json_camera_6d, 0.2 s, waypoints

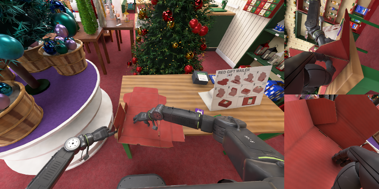R -4 199 722, -3 65 76, -97 -21 15, 81, tips 13 -8 102, 18 89 104, 2 90 105, -10 90 102, -24 87 86. L -200 237 661, 24 11 97, -88 44 17, 0, tips 27 -66 79, 23 -89 103, 4 -34 54, -9 -32 49, -19 -32 46. Base. Head -3 49. Camera 686, 0 -66 -75
{"right": {"position": [-0.004, 0.199, 0.722], "rotation": [-0.255, 0.733, -0.630, -0.967, -0.210, 0.146], "gripper": 0.081, "thumb": [0.013, -0.008, 0.102], "index": [0.018, 0.089, 0.104], "middle": [0.002, 0.090, 0.105], "ring": [-0.010, 0.090, 0.102], "little": [-0.024, 0.087, 0.086]}, "left": {"position": [-0.200, 0.237, 0.661], "rotation": [0.407, 0.892, -0.199, -0.882, 0.440, 0.169], "gripper": 0.000, "thumb": [0.027, -0.066, 0.079], "index": [0.023, -0.089, 0.103], "middle": [0.004, -0.034, 0.054], "ring": [-0.009, -0.032, 0.049], "little": [-0.019, -0.032, 0.046]}, "base": [0.000, 0.000, 0.000], "head": [-0.048, 0.850]}

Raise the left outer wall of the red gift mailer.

{"right": {"position": [-0.002, 0.207, 0.728], "rotation": [-0.257, 0.727, -0.637, -0.966, -0.202, 0.159], "gripper": 0.081, "thumb": [0.017, -0.007, 0.102], "index": [0.018, 0.089, 0.104], "middle": [0.004, 0.084, 0.107], "ring": [-0.010, 0.090, 0.102], "little": [-0.024, 0.088, 0.086]}, "left": {"position": [-0.188, 0.235, 0.660], "rotation": [0.397, 0.894, -0.209, -0.881, 0.435, 0.187], "gripper": 0.000, "thumb": [0.027, -0.065, 0.080], "index": [0.023, -0.096, 0.100], "middle": [0.005, -0.033, 0.053], "ring": [-0.009, -0.032, 0.049], "little": [-0.019, -0.031, 0.046]}, "base": [0.000, 0.000, 0.000], "head": [-0.048, 0.850]}
